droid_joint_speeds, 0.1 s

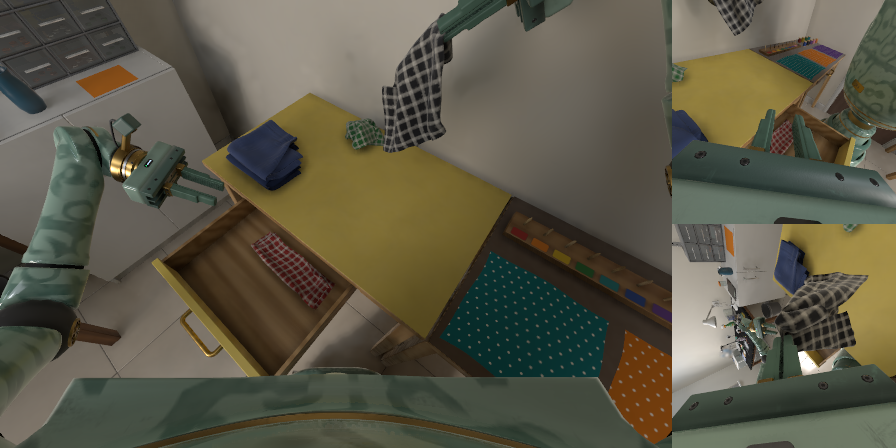R joints 84 37 -37 84 141 -112 84, 562 -153 1160, 9 76 -64, 4 -65 -76, 2. L joints 33 34 -4 87 155 -130 -28, 459 230 936, -16 -93 -34, -99 17 -1, 25. Torso joints 284. Base. Head 0 58. Camera 157 0 1304, 53 0 -85, 0 -100 0

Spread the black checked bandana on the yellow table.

[-0.05, -0.01, -0.02, 0.22, -0.10, 0.14, 0.10, 1.00, 0.01, 0.00, -0.01, -0.01, 0.01, 0.00, 0.00, 0.69, 0.000, 0.000, 0.000, 0.00, 0.00, 0.00]
